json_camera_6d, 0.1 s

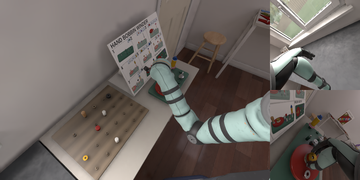R 163 -29 722, -3 60 80, 77 -49 40, 26, tips 13 20 105, 20 58 106, 5 59 106. L -120 418 46, -3 61 79, 100 -5 7, 81, tips 13 10 103, 18 -89 104, 3 -90 105. Base. Camera 612, 3 -61 -79
{"right": {"position": [0.163, -0.029, 0.722], "rotation": [-0.638, -0.625, 0.450, 0.770, -0.495, 0.404], "gripper": 0.026, "thumb": [0.013, 0.020, 0.105], "index": [0.020, 0.058, 0.106], "middle": [0.005, 0.059, 0.106]}, "left": {"position": [-0.120, 0.418, 0.046], "rotation": [-0.079, -0.793, 0.604, 0.997, -0.047, 0.069], "gripper": 0.081, "thumb": [0.013, 0.010, 0.103], "index": [0.018, -0.089, 0.104], "middle": [0.003, -0.090, 0.105]}, "base": [0.000, 0.000, 0.000]}

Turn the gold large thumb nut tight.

{"right": {"position": [0.163, -0.029, 0.722], "rotation": [-0.646, -0.618, 0.448, 0.763, -0.502, 0.407], "gripper": 0.011, "thumb": [0.014, 0.024, 0.104], "index": [0.020, 0.059, 0.105], "middle": [0.006, 0.059, 0.105]}, "left": {"position": [-0.120, 0.418, 0.047], "rotation": [-0.079, -0.793, 0.604, 0.997, -0.047, 0.068], "gripper": 0.081, "thumb": [0.013, 0.010, 0.103], "index": [0.018, -0.089, 0.104], "middle": [0.003, -0.090, 0.105]}, "base": [0.000, 0.000, 0.000]}
